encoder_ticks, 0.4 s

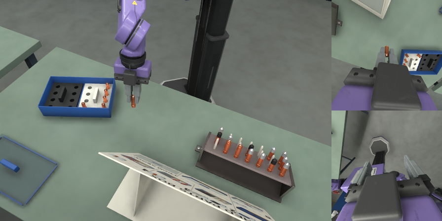R joints 170 41 55 88 34 -159 112, 353 -235 1441, 0 0 -100, 0 -100 0, 94. L joints 123 -2 -57 99 76 -58 1, 428 576 1029, 9 15 -98, 91 -41 2, 13. Torso joints 834. Base. Camera 487 1060 1587, -20 -58 -79, -96 28 4
3980,2511,2676,3053,2438,244,3318,94,3448,2027,1396,3174,2914,1391,2058,13,834,0,0,2048

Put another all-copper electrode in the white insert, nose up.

3981,2510,2675,3051,2441,243,3318,94,3380,1956,1467,3036,2903,1291,2364,0,833,0,0,2048
